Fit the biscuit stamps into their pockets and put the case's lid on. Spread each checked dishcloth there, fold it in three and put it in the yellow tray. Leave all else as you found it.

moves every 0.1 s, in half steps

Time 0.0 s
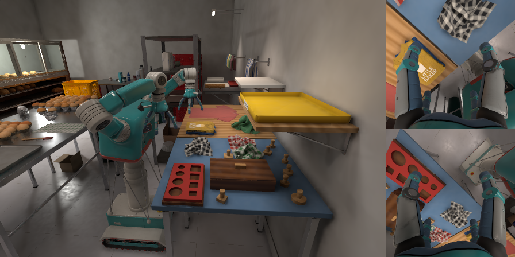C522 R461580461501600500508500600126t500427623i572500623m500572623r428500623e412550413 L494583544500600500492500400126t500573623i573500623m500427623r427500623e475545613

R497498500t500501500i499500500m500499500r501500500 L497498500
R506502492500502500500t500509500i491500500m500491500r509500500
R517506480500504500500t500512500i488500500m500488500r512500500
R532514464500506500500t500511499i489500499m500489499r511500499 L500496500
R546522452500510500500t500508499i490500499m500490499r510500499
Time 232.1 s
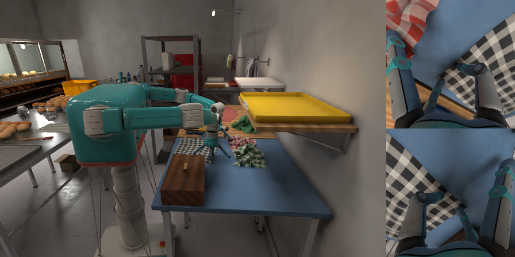C522 R524634481500600500476500403035t500476623i596500609m500524623r403500608e497555418 L535634535501600500487500401035t500524623i596500609m500476623r404500609e477570577

hold
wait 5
R498498499
R498500499 L497498500
R497502500 L497500500
R499502502 L498502499
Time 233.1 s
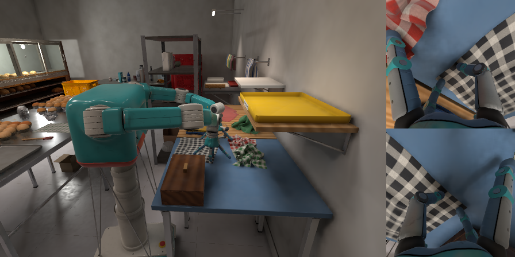C522 R523635481500600500476500403035t500476623i596500609m500524623r403500608e497555418 L535634535501600500487500401035t500524623i596500609m500476623r404500609e477570577

R500502500 L498502499
R498502499 L498504499
R497502500
R499502502 L497502500
R500504500
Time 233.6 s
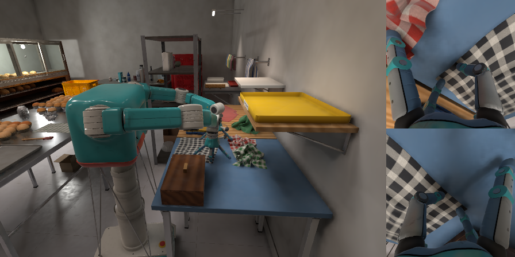C522 R524635481500600500476500403035t500476623i596500609m500524623r403500608e497556419 L535635535501600500487500401035t500524623i596500609m500476623r404500609e477570577

R504502498500498500500
R508502496500496500500
R510502497
R510502497500498500500
R508502496500496500500m500501501
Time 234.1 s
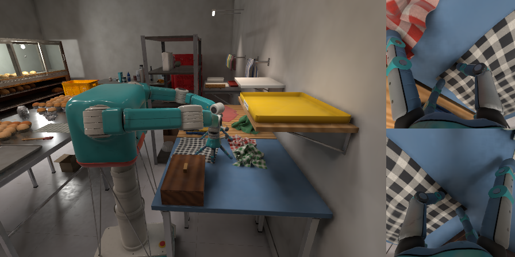C522 R526636480500600501479501402034t500476623i596500609m500524623r403500608e497556419 L535635535501600500487500401035t500524623i596500609m500476623r404500609e477570577

R508502496
R510500497500498500500
R510502497500498500500 Lt500501500
R508502496500496500500t500499501
R505502496m500502501 Lt500501501
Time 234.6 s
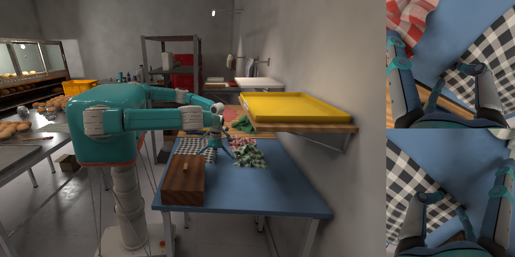C522 R528635480500600501482501402034t500476623i596500609m500523623r403500608e497557419 L535635535501600500487500401035t500524623i596500609m500476623r404500609e477570577

Rt500499501 Lt500501501
R501502498
hold
Rt500498500m500502501
Rt500505500m500496500 Lt500495500m500505500
Rm500495500 L498504499
R500504497t500505500 Lt500495500m500505500
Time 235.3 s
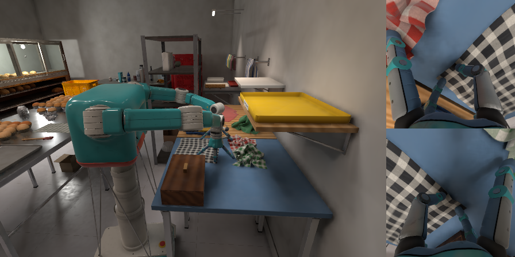C522 R528635480500600501482501402028t500479624i596500609m500520623r403500608e497557419 L535634535501600500487500401028t500521623i596500609m500479623r404500609e477570577

Rt500506499m500495500 Lt500495500m500505500
R500504497t500501499m500495500 L499506504t500494500m500505500
Rm500495500 L499506504502500501500t500499499m500505500
R500506497m500495500 Lt500500499m500505500
Rm500496500 Lm500506500
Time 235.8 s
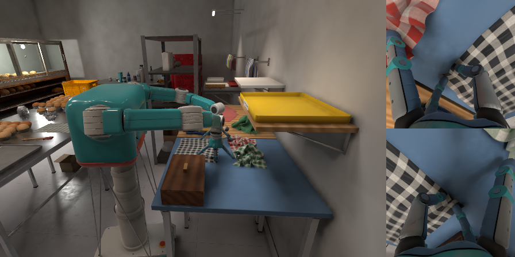C522 R528636480501600501482501402020t500480623i596500609m500513623r403500608e497557419 L535634535501600499487500401022t500520623i596500609m500485623r404500609e477570577

Rt500499500m500496500 L498504503m500505500
Rm500496501 Lm500505500
Lm500505500
Rm500497501 Lt500499500m500505500
R498504499m500496501 L498506503m500505500
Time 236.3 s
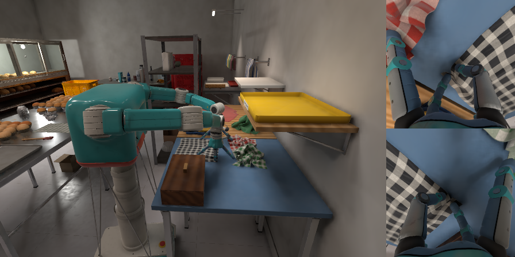C522 R528636480500600501482501402014t500479623i596500609m500507623r403500608e497557419 L535634535501600500487500401014t500520623i596500609m500493623r404500609e477570577

Rm500496501 Lm500505500
Rm500495502 Lm500506503
Rm500495502 Lm500506502
Rt500505499m500490498r501500501 Lt500493497m500510496
Rt500517491i498500502m500480481r504500504 L498508499t500481490i498500502m500524480r504500503
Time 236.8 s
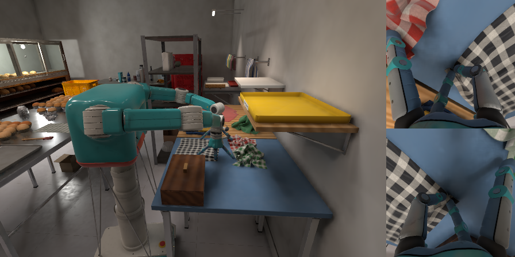C522 R528636480500600501482501402001t500481622i596500609m500495622r404500609e497557419 L535635535501600500487500401000t500516622i596500609m500506622r404500609e477570577

Rt500527483i495500504m500469465r505500504 L498504499t500473482i495500504m500533464r505500504
R498502499t500528481i493500505m500467461r505500504 Lt500473481i495500505m500531462r505500504
Ri494500504m500467464r505500504 L499502502t500474481i495500504m500531463r505500504
R498502499i495500504r505500504 Li495500504m500530464r505500504
Ri494500504m500467463r505500504 Li494500504r506500504
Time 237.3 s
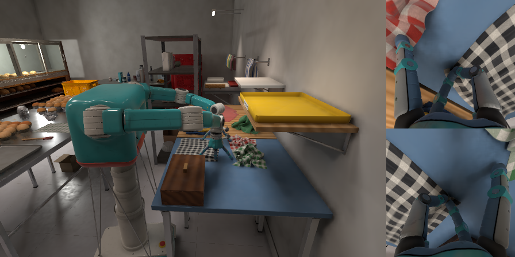C522 R528636480500600501482501402000t500484621i588500615m500495621r411500615e497557419 L535635535500600500487500401000t500514621i588500615m500508620r412500615e477570577

R500504497r506500504 L499504502r506500504
Ri495500503 Li498500501r506500504
Ri495500503 Lr506500503
Ri495500503r503500502 L499506502r505500503
Rr504500502 Li503500498r504500502
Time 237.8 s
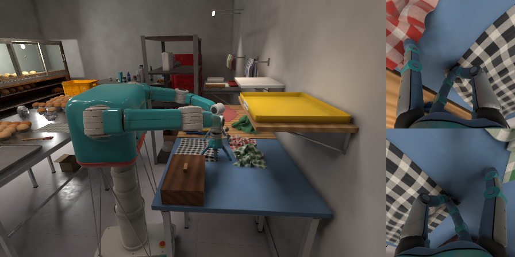C522 R528636480501600501482501402000t500484621i580500620m500495621r417500619e497557419 L535635535501600500487500401000t500514621i581500620m500508620r420500620e477571577

Rr503500502 Lr504500502
L498504503r502500501
Rr501500501 Lr502500501
Rr500500499
Rr498500499
Rr498500499 L499506502r501500500
Rr501500500
Rr499500499 L498504503r501500500
hold
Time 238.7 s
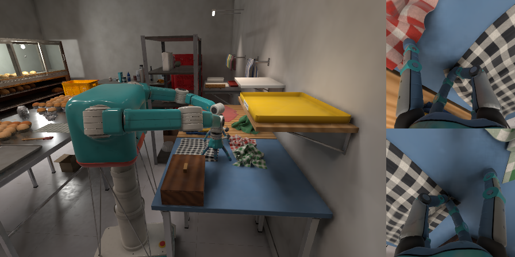C522 R528636480500600501482501402000t500484621i579500621m500495621r419500620e497557419 L535635535501600500487500401000t500514621i582500620m500507620r424500622e477571577

Rr502500501
hold
hold
hold
R497498498 L496500502
R494492498497500500500r501500500 L493494502
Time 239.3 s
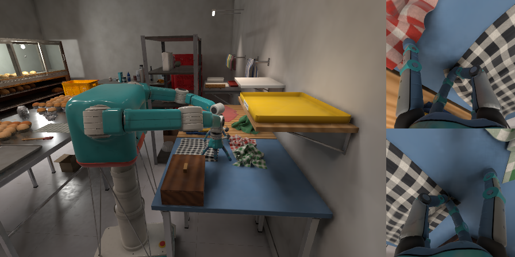C522 R528636480500600501482501402000t500484621i579500621m500495621r421500621e497557419 L535635535500600500487500401000t500514621i582500620m500507620r424500622e477571577

R490482500 L490484503
R488470503r501500500 L488474503
R488466503r503500501 L486470502
R486470502497500500500 L486472502502500501500
R487476500 L489478502t500500502i514500489m500494504r479500487
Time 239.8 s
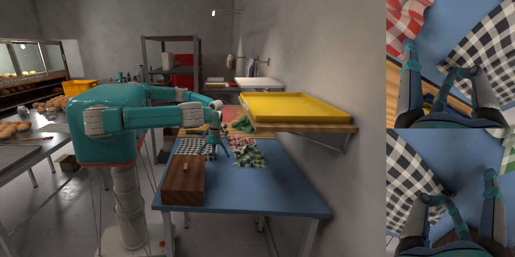C522 R526630480500600499482499402000t500484621i579500621m500494621r424500621e497553418 L532630536500600500487500401000t500514621i582500619m500507620r424500622e476568580

hold
Lt500499502m500491503
Lt500496500m500494500
Lt500495500
Lt500494500m500497500
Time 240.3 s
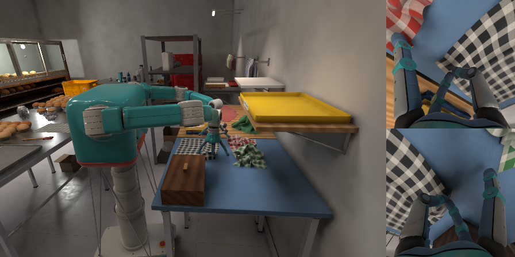C522 R525628480500600499482499402000t500484621i579500621m500494621r425500622e497552418 L532629536500600501487501401000t500512623i592500612m500499623r404500609e476567580

Lt500497500m500497501
Lt500509504i499500500m500486505r504500504
Lt500530507i492500506m500468508r512500509
Lt500546504i488500508m500447504r519500513
Lt500550496i485500508m500449498r519500511
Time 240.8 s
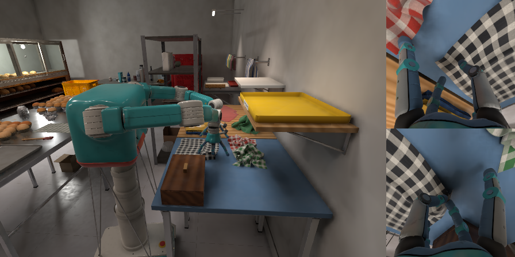C522 R525629480500600499482499402000t500484621i579500621m500494621r425500622e497552418 L532629536500600501487501401056t500537630i584500618m500468631r414500617e476567580

Lt500533494i489500505m500459492
Lt500519494i495500502
Lt500508497i500500499
Li502500498
Lt500494499i497500497m500504499r507500500
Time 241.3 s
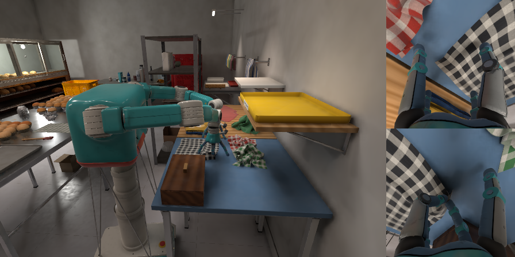C522 R525629480500600499482499402000t500484621i579500621m500494621r425500622e497552418 L532629536500600501487501401126t500573623i569500626m500428623r427500623e476567580

R498496499 L498496499500496500500t500488500i492500497m500511500r513500500
L498496499500492500500t500488500m500511500r511500500
L498496499500488500500t500491500i495500498m500511500r511500500
L498498499500486500500t500493500i491500499m500511500r511500500
L498498499500486500500t500495500i490500500m500511500r511500500
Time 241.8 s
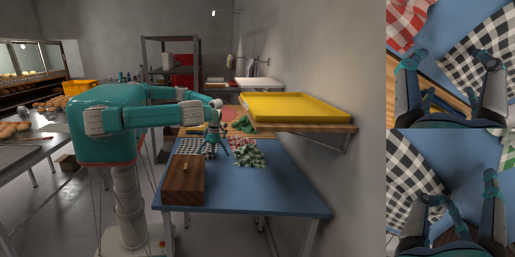C522 R525628480500600499482499402000t500484621i579500621m500494621r425500622e497552418 L532629535499600501495501400100t500557624i558500624m500444624r444500624e476567580

L498498499501486498500t500495500i489500500m500511500r511500500
L498498499501484498500t500494500i489500500m500511500r511500500
L498498499500484500500t500493500i489500500m500511500r511500500
L498498499500486500500t500492500i489500500m500511500r512500500
L500498497498486499500t500492500i488500500m500512500r512500500
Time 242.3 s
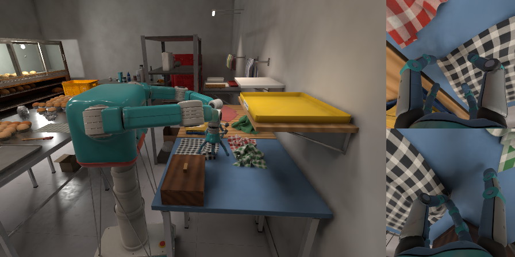C522 R525628480500600499482499402000t500484621i579500621m500494621r425500622e497552418 L532629535500600501509501400074t500547624i541500624m500460624r460500624e476567580

L500498497498484499500t500492500i488500500m500513500r513500500
L498496499500484500500t500489499i489500499m500506499r506500499
L498496499500486500500t500488499i494500499m500506499r505500499
L498498499500486500500t500488500i496500500
L497498498500486500500t500496499i491500498m500510498r510500498
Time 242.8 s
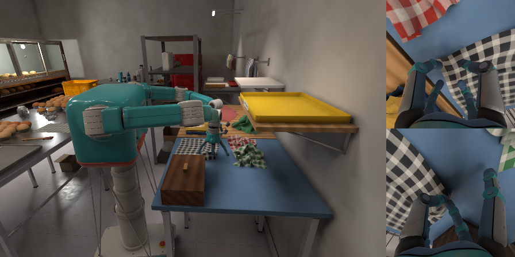C522 R525628480500600499482499402000t500484621i579500621m500494621r425500622e497552418 L532629535500600500523500403046t500531623i528500623m500472623r472500623e476568580

L497498498500484500500t500501500i499500500m500501500r500500501
L500498497500484500500t500495499i495500499m500505499r505500499
L498498499500486500500t500485495i483500493m500516493r516500493
L498496499501486498500t500497501i502500501m500497501r498500501
L498496499501484498500t500503502i507500502r493500502
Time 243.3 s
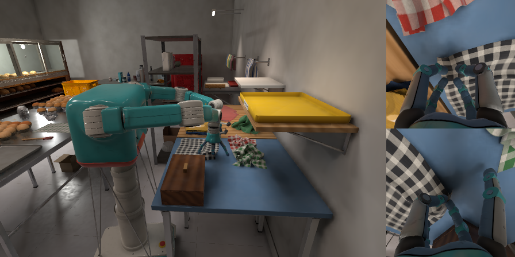C522 R525628480500600499482499402000t500484621i579500621m500494621r425500622e497552418 L532629534500600500537500407024t500521621i516500620m500484620r483500620e476568580

L498498499500486500500
L500498497500486500500
L500498497500484500500
L498496499500484500500
L498496499500486500500
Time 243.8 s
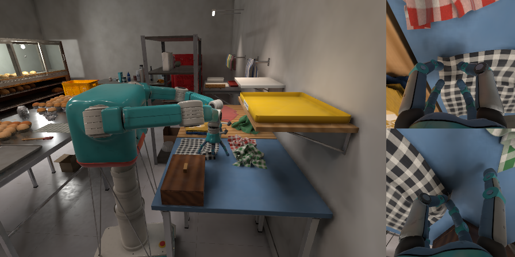C522 R525628480500600499482499402000t500484621i579500621m500494621r425500622e497552418 L532629534500600501550500414040t500527623i526500623m500473623r474500623e476568579

L498498499500486500500
L498498499498488499500
L500498500498492499500
hold
hold
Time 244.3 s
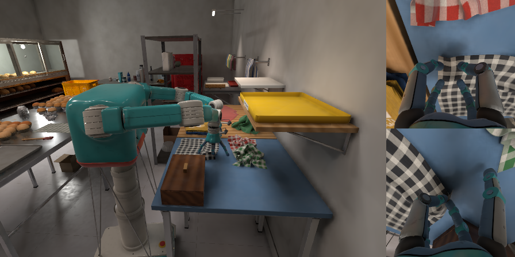C522 R525628480500600499482499402000t500484621i579500621m500494621r425500622e497552418 L532629534500600500558500418041t500527623i526500623m500473623r473500623e476569579

L497514500
L497528500502500501500
L497522500
hold
hold
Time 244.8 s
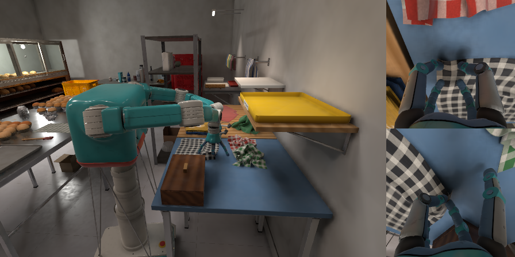C522 R525628480500600499482499402000t500484621i579500621m500494621r425500622e497552418 L532634534500600500558501418041t500527623i526500623m500473623r473500623e476571578

hold
L498498499
L498502499
L497504500
L497506500
L497506500
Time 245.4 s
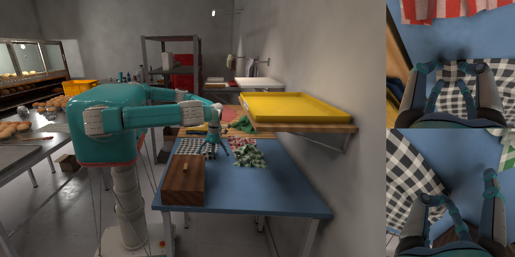C522 R525628480500600499482499402000t500484621i579500621m500494621r425500622e497552418 L532635534500600500558500418041t500527623i526500623m500473623r473500623e476571578

L497506500
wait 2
L497506500t500495500i496500500m500505500r504500500
hold
L497506498t500495500i496500500m500505500r505500500
Lt500496500i496500500m500505500r505500500
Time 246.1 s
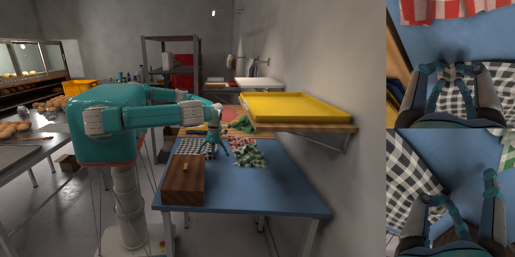C522 R525628480500600499482499402000t500484621i579500621m500494621r425500622e497552418 L532635533500600500558500418031t500521623i522500623m500478623r477500623e476571578

L497504498t500496500i496500500m500504500r505500500
Lt500496500i496500500m500504500r505500500
L496506499t500496500i496500500m500504500r505500500
L496506499t500496500i496500500m500504500r505500500
L497504498t500496500i496500500m500504500r505500500
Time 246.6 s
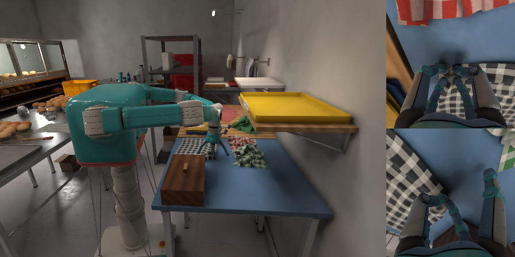C522 R525628480500600499482499402000t500484621i579500621m500494621r425500622e497552418 L532635532500600500558500418019t500515623i517500623m500483623r484500623e476571578

L497506498t500496500i496500500m500504500r505500500
Lt500496501i496500501m500504501r505500500
L496506499t500496501i496500501m500504501r505500500
L496506499t500495500i496500501m500505500r506500500
Lt500500499i495500500m500506500r506500500
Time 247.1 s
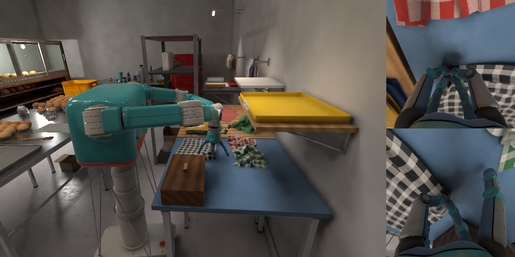C522 R525628480500600499482499402000t500484621i579500621m500494621r425500622e497552418 L532634532500600500558500418009t500510624i511500623m500488624r489500624e476571577

L496506502i495500500m500506500r507500499
Li494500500m500506500r502500499
Li493500499m500501499
Lt500495497i490500494m500511494r512500493
L496508502500500500500t500483490i474500480m500527480r529500480
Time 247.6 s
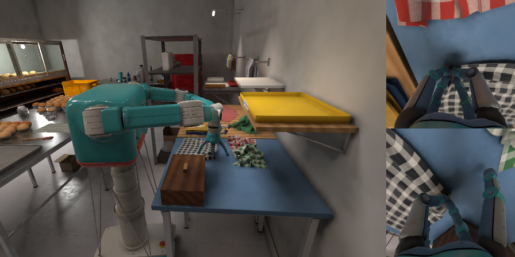C522 R525628480500600499482499402000t500484621i579500621m500494621r425500622e497552418 L532634532500600500558500418007t500510622i509500624m500490624r490500624e477571577

Lt500475482i463500465m500539465r540500465
Lt500473478i461500459m500541459r542500458
Lt500474479i461500460m500540460r541500459
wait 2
R496494502 L494500501500500500500
R493490502 L492492501501500496500
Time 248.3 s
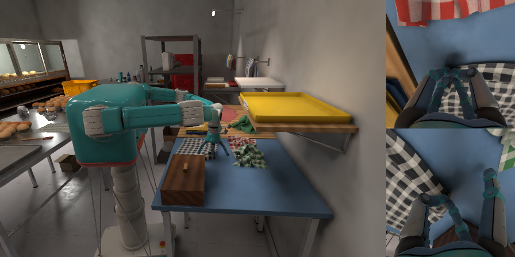C522 R525628480500600499482499402000t500484621i579500621m500494621r425500622e497551418 L532634532501600500558500418004t500509621i507500623m500492623r491500623e476571578

R492484504503500500500 L490482503499500492500
R489478504 L489470504497500488500i463500461
R484476505 L486466505498500483500
R481476506 L482470504498500483500
R480474507 L481474506498500483500
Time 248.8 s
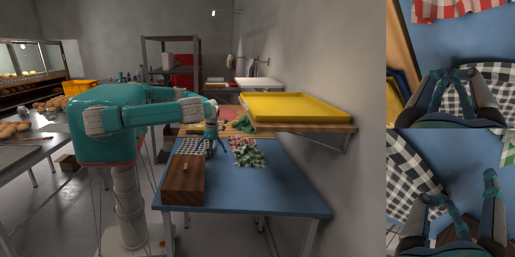C522 R521623482500600500482500402000t500484621i579500621m500494621r425500622e497548417 L529628533513599499557491418004t500509621i507500623m500492623r491500623e472568585

R478476506 L481476506498500483500
R475480506 L478480506499500482500
R471484508 L476484505499500479500
R470488510500502500500 L475490506499500479500
R470494510 L477494507497500480500
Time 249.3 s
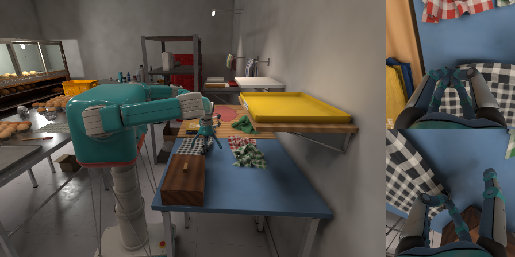C522 R515619484500600500482500402000t500484621i579500621m500494621r425500622e497544417 L524624534531595497554480419004t500509621i507500623m500492623r491500623e465567594

R470502507 L478500506498500483500
R470506507 L479502504498500483500
R470510507 L479506504499500484500
R471512505 L481506506498500486500
R474516505 L481508506498500486500
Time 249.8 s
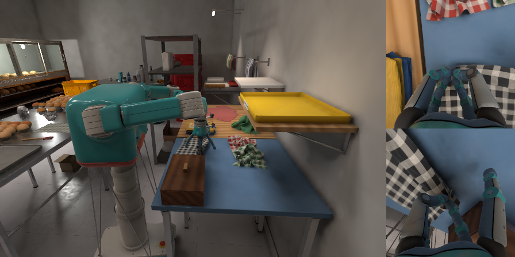C522 R507621486500600500481500402000t500484621i579500621m500494621r425500622e497544418 L519625536545589495551470419004t500509621i506500623m500492623r492500623e459569600

R474516505 L482510504500500487500
R475518506 L480512503498500489500
R475518506 L480512503498500489500
R475518506 L482512504500500490500
R476518505 L484512505499500492500
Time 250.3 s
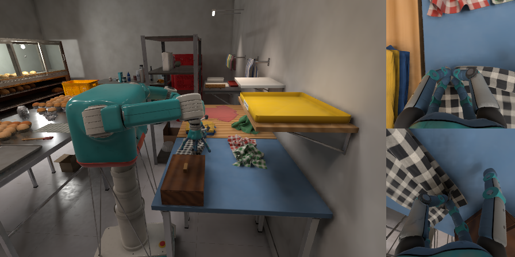C522 R501627488500600500481500402000t500484621i579500621m500494621r425500622e496547420 L515629537555583495547464419004t500509621i506500623m500492623r492500623e453573604

R482516501 L485510504498500493500
R486510502 L489506502499500494500
R493504502 L494502501
hold
hold
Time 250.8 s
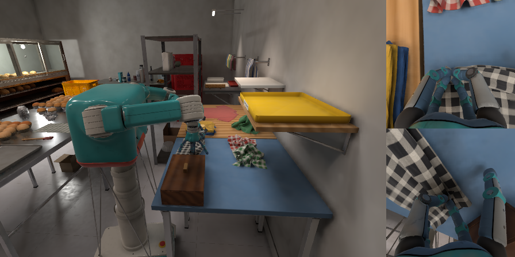C522 R498630488500600500481500402000t500484621i579500621m500494621r425500622e496548421 L513631537558581494546462420004t500509621i506500623m500492623r492500623e451574605

R498496499
hold
R506492499 L503494500500500503500
R514486498 L508490499501500506500
R522480497 L515484496501500508500
R526478495500498500500 L518480496500500513500
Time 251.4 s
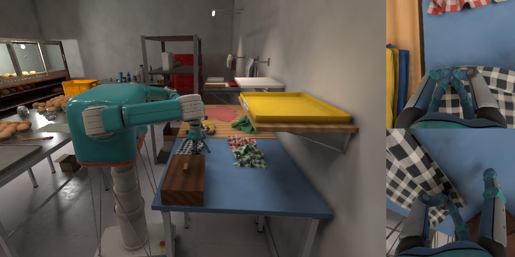C522 R502627488500600500481500402000t500484621i579500621m500494621r425500622e496547421 L515629537553584495548465420004t500509621i506500623m500492623r492500623e453573604

R529476495 L521480499501500516500
R529476495 L521482499502498514500
R531478496500498500500 L521484499502498514500
R534482495 L522486497501500516500
R536488495 L522490497501498518500
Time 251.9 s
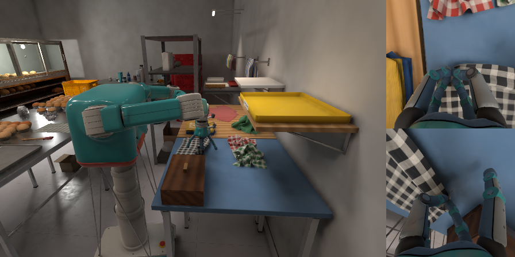C522 R511622486500600500483500401000t500484621i579500621m500494621r425500622e496546419 L521625537540592496553473420004t500509621i506500623m500492623r492500623e460569600

R536496495500498500500 L521494499503498520500e528486476
R534502495 L522496497500498520500e529486475
R534506495501498498500 L521498499500498520500m500539461e528494473
R535508497501496498500 L518502499503498520500
R536508495 L520504497503498520500
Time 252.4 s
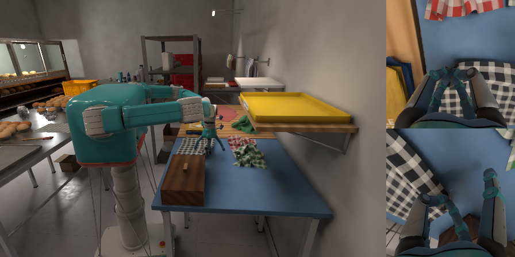C522 R521624485500600500486500401000t500484621i579500621m500494621r425500622e497549420 L527626536522598498559485421004t500509621i506500623m500492623r491500623e467566593

R534512495500498500500 L521508499501498518500
R534514495500498500500 L523510500502498517500
R532516497500496500500 L521512499502498514500
R531518496 L520514497500498513500
R530520497500496497500 L521516499500498513500
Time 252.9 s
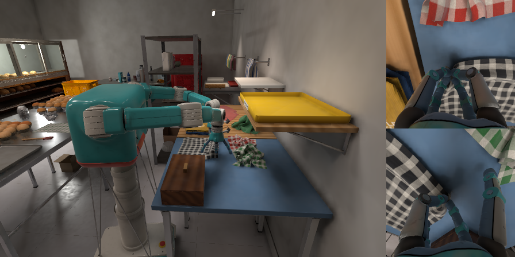C522 R530629484500600500488500401000t500484621i579500621m500494621r425500622e496555423 L533630536507600499562495422004t500509621i506500623m500492623r491500623e473568584

R528520499 L521516499502498511500
R522516497500498500500 L517512498501498508500
R515510496500498500500 L510508500501500506500
L503502500500500503500
R500498500
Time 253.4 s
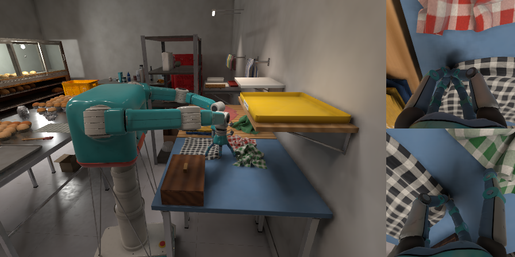C522 R535633483500600500490500401000t500484621i579500621m500494621r425500622e495559426 L536633535501600500563499422004t500509621i506500623m500492623r491500623e477570577

hold
hold
R502506501 L502502501502500501500
R504514501502500501500 L504508501
R502510501
hold
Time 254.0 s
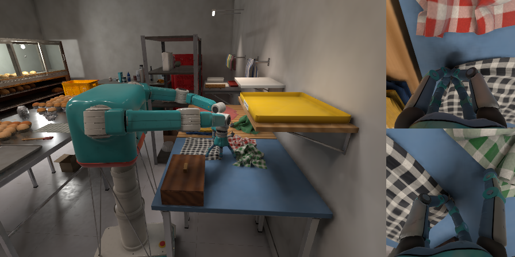C522 R536635483500600500490500401000t500484621i579500621m500494621r425500622e494561427 L537634535500600500563500422004t500509621i506500623m500492623r491500623e478570576

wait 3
Rt500524483m500469465r499500500 Lt500476481i464500463m500537463r539500462
R500498500t500515491i506500497m500484483r493500497 L499500502t500487490i477500480m500524480r526500479
Rt500499499i513500491m500510498r488500494 Lt500506499i504500496m500498496r499500495
R498498499t500490502i512500492m500531502r483500489 L499500504t500518502i520500500m500481500r482500500
Rt500487503m500533502r487500490 Lt500520503i523500501m500479501r479500501
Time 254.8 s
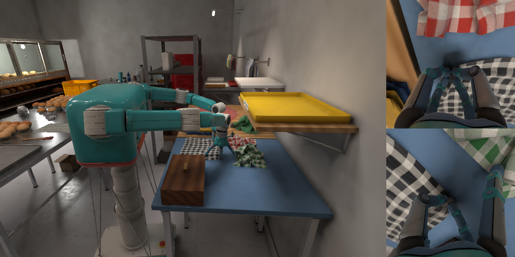C522 R536635483500600500490500401009t500482620i588500616m500504620r413500616e494561427 L537634536500600500563500422015t500515621i512500621m500487621r488500621e477570576

R500496500i505500496m500525503r491500492 L500496503t500514502i520500502m500482502
R500496500t500496501m500511502r495500496 L500496503t500505501i508500501m500492501r492500501
Ri503500497m500502501 L500496503t500500501m500498500r498500500
Rt500501500i503500497 L500496503t500498500i498500500m500502500r503500500
R500498500 L500498503t500494498i492500498m500508498r509500498
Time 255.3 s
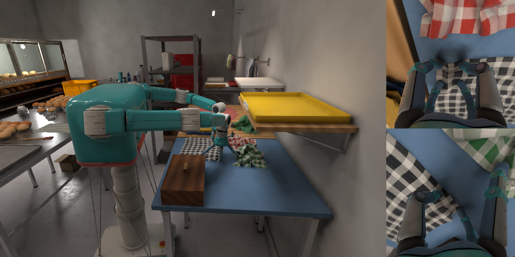C522 R536635483500600500490500401041t500473623i591500613m500527623r403500608e494561428 L537634537500600500563500422043t500528623i528500623m500472623r472500623e477570576

Ri504500497 L500498503t500492497i489500497m500512497r512500496
R498500499 L500498503t500495499i493500498m500507498r507500498
L500498503t500505502i505500502m500494502r493500502
R500498500i503500497 Lt500506502r491500503
R500498500i503500497 L499500502t500505501m500493502
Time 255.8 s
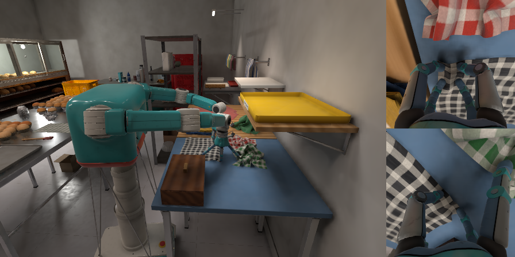C522 R536635483500600500490500401040t500473623i594500611m500527623r404500608e494561428 L538634537500600500563500422037t500526623i525500623m500475623r476500623e477570576

Ri503500497
Lt500502500
Li503500500
hold
R498494499 L499496502i503500501m500498500r498500500
R497484500 L497488500499498502500t500501501i503500501
R496472502 L496476502r499500500
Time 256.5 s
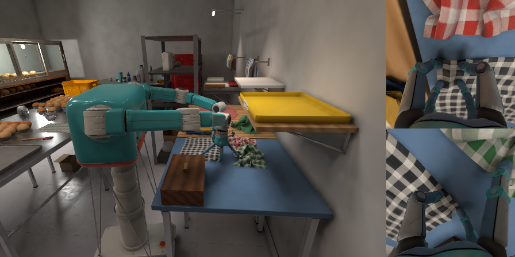C522 R536634483500600500490500401040t500473623i594500611m500526623r404500608e494561427 L538633538499600500564500423044t500528623i529500623m500472623r472500623e477570576

R490458503498502499500 L492462504i499500500
R483450502498508499500 L488456506t500499500m500501500
R474450501500520500500 L481458508m500501500
R469456501500528500500 L477464510
R472468501500524500500 L478474509
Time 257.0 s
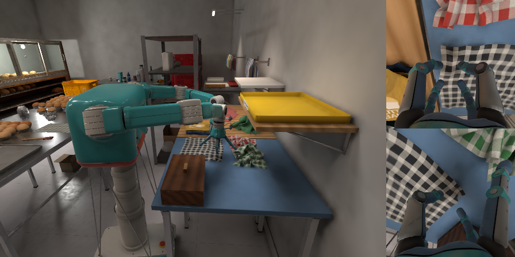C522 R531622484501600500475500403040t500473623i594500611m500526623r404500608e496552423 L534624540500600500564500423042t500528624i528500623m500472623r472500623e475565581

R479478501500516500500 L484482508
L492490504
R497494500499502502500
hold
R498498499500500500500
